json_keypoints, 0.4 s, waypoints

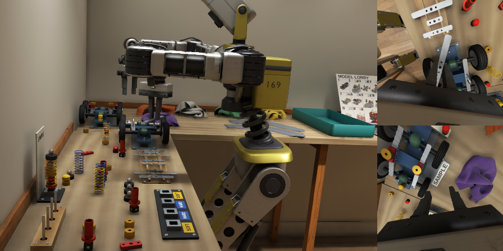R 430 -459 150, 0 0 -100, -68 -73 0, 44. L 306 -74 118, 0 1 -100, 91 -41 -1, 13. Base. Camera 291 1311 384, -8 -98 -21, -100 6 7
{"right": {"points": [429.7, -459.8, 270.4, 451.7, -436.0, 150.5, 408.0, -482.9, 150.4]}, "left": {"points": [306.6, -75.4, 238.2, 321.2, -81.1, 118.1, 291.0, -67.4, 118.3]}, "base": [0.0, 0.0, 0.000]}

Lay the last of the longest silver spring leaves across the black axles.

{"right": {"points": [429.7, -459.7, 270.7, 451.7, -435.8, 150.8, 408.0, -482.7, 150.5]}, "left": {"points": [306.8, -154.5, 240.4, 317.1, -153.8, 120.4, 296.9, -154.5, 120.4]}}
